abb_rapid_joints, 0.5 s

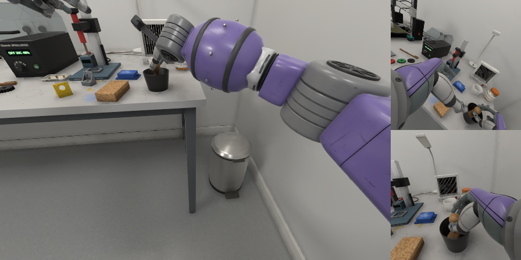R joints 135 10 -80 61 -144 51 -80, 826 55 87, 50 53 -69, 86 -41 30, 27, tips 15 25 124, 25 66 125, 6 68 125, -10 43 56. L joints 125 34 -30 91 41 -91 94, 719 202 234, 58 -60 -55, -70 -71 3, 57, tips 15 3 125, 15 -96 126, 6 -43 74, -10 -40 65. Torso joints 149. Camera 252 -10 234, 79 -9 -60, -12 -99 0
T_ROB_R: MoveAbsJ [135.2,9.8,-79.8,61.0,-143.9,51.0,-79.8], vmax, fine, tool0;
T_ROB_R: g_MoveTo 26.6;
T_ROB_R: Set_thumb [15.2,25.3,124.2];
T_ROB_R: Set_index [25.0,65.7,125.1];
T_ROB_R: Set_middle [6.1,67.9,125.5];
T_ROB_R: Set_ring [-10.0,42.8,55.8];
T_ROB_L: MoveAbsJ [124.6,34.4,-30.1,91.4,41.2,-90.6,93.6], vmax, fine, tool0;
T_ROB_L: g_MoveTo 57.2;
T_ROB_L: Set_thumb [14.7,2.7,124.5];
T_ROB_L: Set_index [15.3,-95.8,125.7];
T_ROB_L: Set_middle [6.2,-43.3,73.9];
T_ROB_L: Set_ring [-10.3,-40.4,65.5];
Set_torso [149.2];

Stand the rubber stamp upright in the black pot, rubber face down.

T_ROB_R: MoveAbsJ [139.0,14.5,-78.0,67.7,-139.7,55.8,-81.9], vmax, fine, tool0;
T_ROB_R: g_MoveTo 50.2;
T_ROB_R: Set_thumb [14.8,13.7,124.2];
T_ROB_R: Set_index [24.0,79.0,125.1];
T_ROB_R: Set_middle [6.2,79.2,125.5];
T_ROB_R: Set_ring [-10.0,39.5,63.6];
T_ROB_L: Set_thumb [14.8,2.6,124.5];
T_ROB_L: Set_index [15.4,-96.0,125.6];
T_ROB_L: Set_middle [6.2,-43.5,73.7];
T_ROB_L: Set_ring [-10.3,-41.2,64.7];
